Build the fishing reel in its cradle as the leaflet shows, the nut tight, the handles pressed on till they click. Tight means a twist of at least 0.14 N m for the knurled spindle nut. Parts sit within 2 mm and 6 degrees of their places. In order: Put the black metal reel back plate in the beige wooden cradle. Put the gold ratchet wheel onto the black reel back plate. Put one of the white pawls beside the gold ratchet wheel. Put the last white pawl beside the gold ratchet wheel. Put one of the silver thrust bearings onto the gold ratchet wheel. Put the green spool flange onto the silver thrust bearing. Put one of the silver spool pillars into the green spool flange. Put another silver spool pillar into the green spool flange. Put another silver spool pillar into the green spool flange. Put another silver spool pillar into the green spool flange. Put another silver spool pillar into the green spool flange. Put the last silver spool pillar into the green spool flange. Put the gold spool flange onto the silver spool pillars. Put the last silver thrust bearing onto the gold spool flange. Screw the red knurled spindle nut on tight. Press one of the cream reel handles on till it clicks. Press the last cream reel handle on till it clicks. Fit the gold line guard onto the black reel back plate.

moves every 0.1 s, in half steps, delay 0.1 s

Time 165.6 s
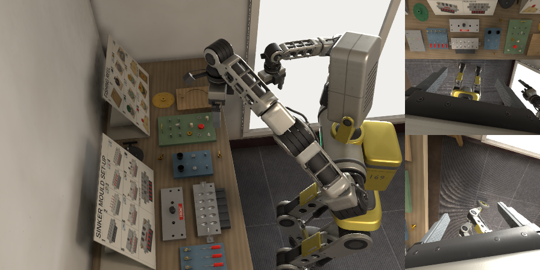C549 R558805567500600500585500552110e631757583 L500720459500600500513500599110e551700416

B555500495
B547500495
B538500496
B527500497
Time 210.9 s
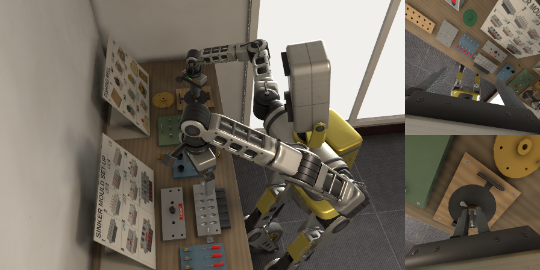C549 R480831594500600500423500563017e548757577 L489720399500600500455500589110e551701391

hold
hold
hold
R500502500500500500510
R500502500500500500509
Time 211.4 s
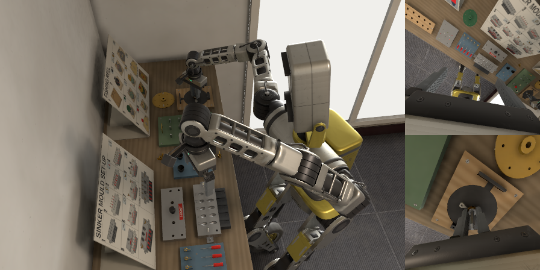C549 R480833594500600500423500563017e547757577 L489720399500600500455500589110e551701391

hold
hold
R500490500
R500474500
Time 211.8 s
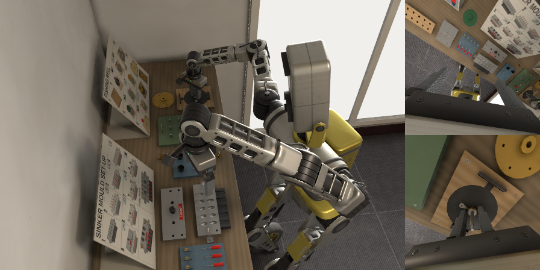C549 R480833594500600500423500563026e547757577 L489720399500600500455500589110e551701391

R500454500e512496500
R500434500e514494498
R501428494500498500500e512492500
R501434480500494500500
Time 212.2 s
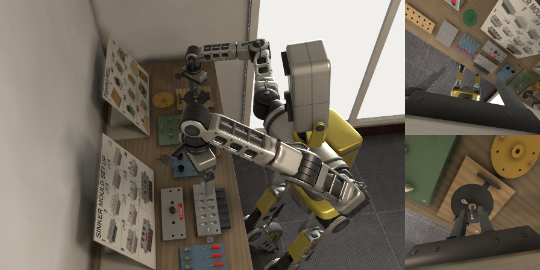C549 R480824594500600500422500563026e549756577 L489720399500600500455500589110e551700391

R500450456500488500500
R502470427500484498500
R501486407500482498500
R502498399500482500500e504502499
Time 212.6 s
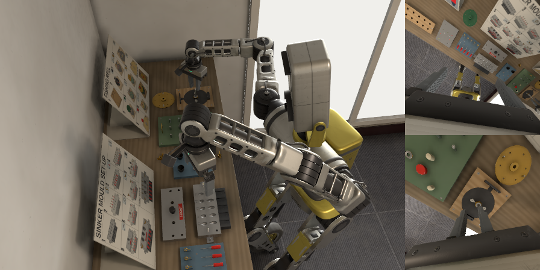C549 R480813585500600501418500557026e552754577 L489720399500600500455500589110e551700390

R501506397498482500500e496506501
R500508397498482500500e488506502
R500510397498480500500
R501512397500480500500
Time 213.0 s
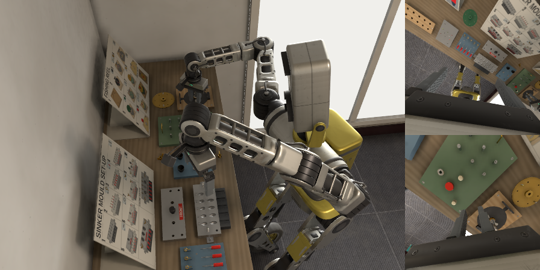C549 R481813563500600501411500545026e551754577 L489720400500600500455500589110e551700391

R502512401500482500500
R501510405498484500500e455506498
R501506419498486498500e455512498
R502502443500490498500e463508497
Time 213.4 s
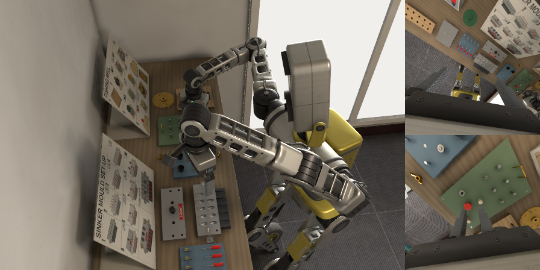C549 R481815541500600501405499532026e543754577 L489720399500600500455500589110e551700391

R501500467500494500500e482498499
R500500488e496498501
hold
hold
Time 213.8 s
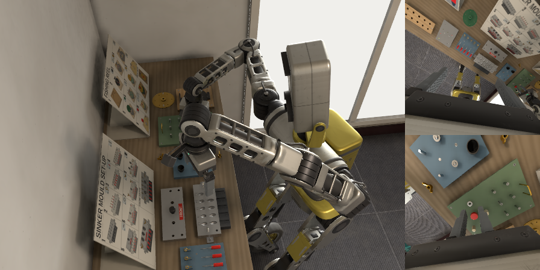C549 R481816532500600501404500527026e538755577 L489720399500600500455500589110e551701391

hold
B500500502
B499500509
B499500520
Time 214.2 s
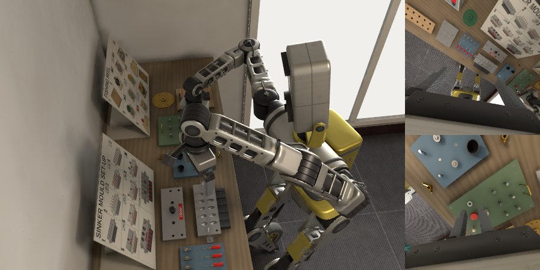C549 R481816533500600501404500527026e538755576 L489720399500600500455500589110e551701391

R500500498 Le505492503 B498500532
L502500498 B498500542
B497500550
B497500558
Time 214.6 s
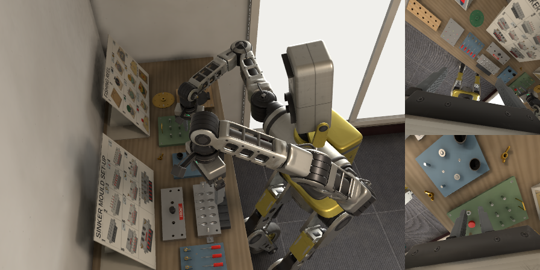C549 R475816523500600501402500519026e528754572 L495720391500600500447500585110e559700389

R500500498 B496500565
B496500571
L502500498 B495499575
B495499578
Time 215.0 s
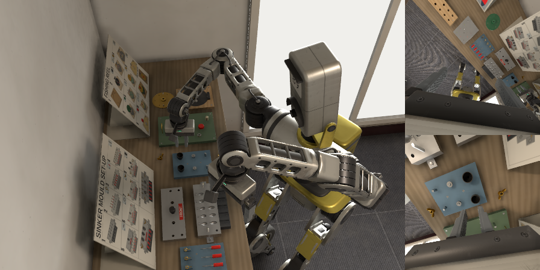C549 R466816502500600501400500499026e508754560 L511720376500600500432500573110e574700386

B495500579
B496500579
B496500578
B496499575
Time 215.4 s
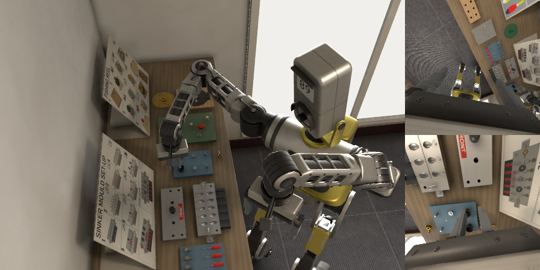C549 R461816474500600501403500476026e488754540 L535720363500600500416500555110e593700387

B496500570
B496500563
B496500556
L498500500 B497500548
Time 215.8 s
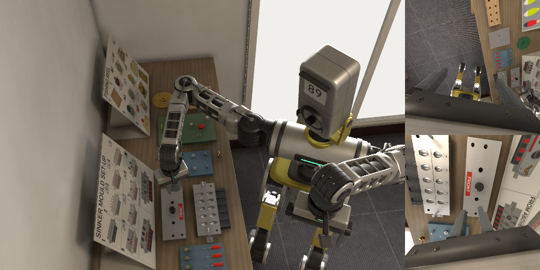C549 R462816451500600501409500458026e474754519 L555720356500600500407500538110e610700392

B498500539
R498500500 L498500500 B499500529
B499500519
R498500502 B499500509
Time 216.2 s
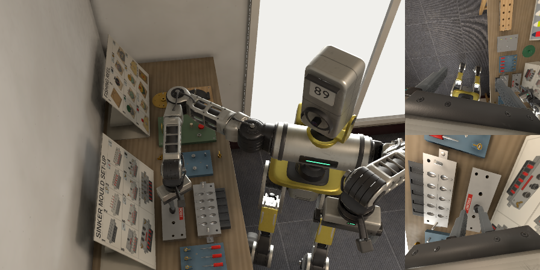C549 R465816434499600501416500445026e469754506 L571720353500600500403500524110e618700396

L498500500
R500500502
hold
hold
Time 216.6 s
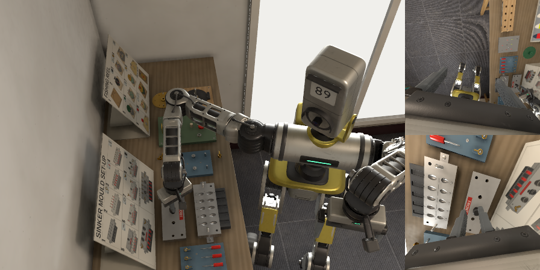C549 R466816433500600501417500444026e468754505 L573720353500600500403500523110e619700397

hold
R496500484500478500510
R491500465500454500500
R488500445500426500500
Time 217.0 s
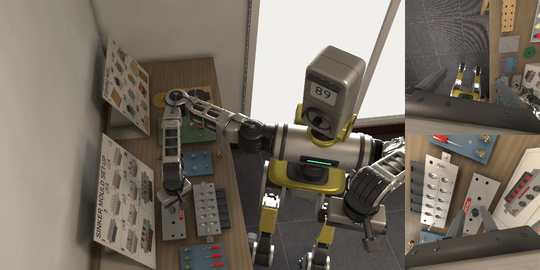C549 R465816431499600500424500435036e468754503 L573720353500600500403500523110e619700396

R484500432500406500500
R483500424500398500500
R481500424500396500500
R481500424500396500500
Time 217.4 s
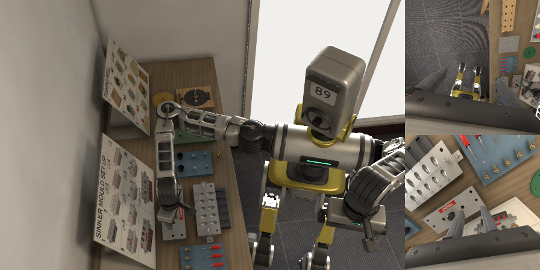C549 R462816416500600500483500401036e461756490 L573720353500600500403500523110e619700397

R483500424498396500500
R483500424498396500500
R481502424498396502500
R483504424500394502500e496504426 Le500500500
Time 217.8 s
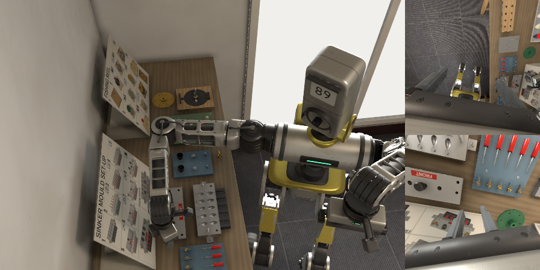C549 R458816399500600500557500418036e457758473 L573720353500600500403500523110e619700397

R483504426500394500500
R481502424498396500500
R481508426498396500500
R483508424498394500500
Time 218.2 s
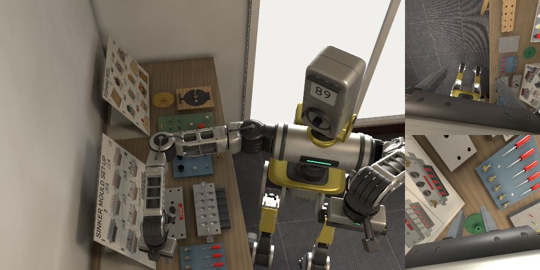C549 R454817383500600500598500483036e457759457 L573720353500600500403500523110e619700397

R483510424500394502500
R483516426500396502500
R484522430498396500500
R485534439498400500500
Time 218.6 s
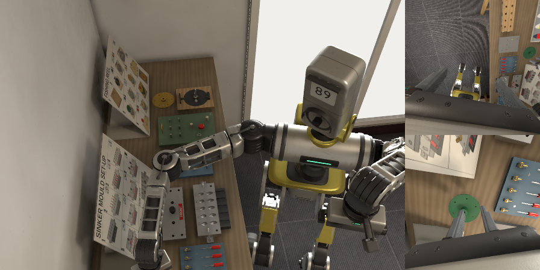C549 R451819366500600501582499557036e461761439 L573720353500600500403500523110e619700397

R487544453498410502500
R492546475498442502500
R497538492500478500500
R498522500
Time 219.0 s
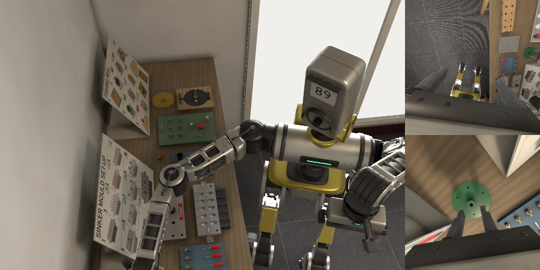C549 R449828358500600500541500591036e467765428 L573720353500600500403500523110e619700397

hold
hold
hold
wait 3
R492504503
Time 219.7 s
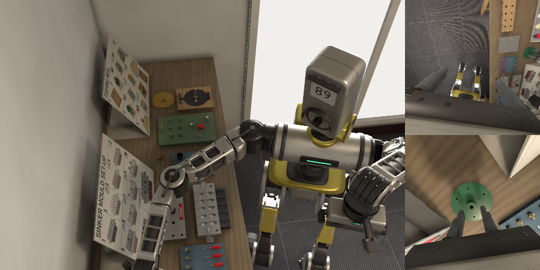C549 R448830358500600500541500591036e467766427 L573720353500600500403500523110e619700397

R486510504
R490518503
R498522500
R500522500
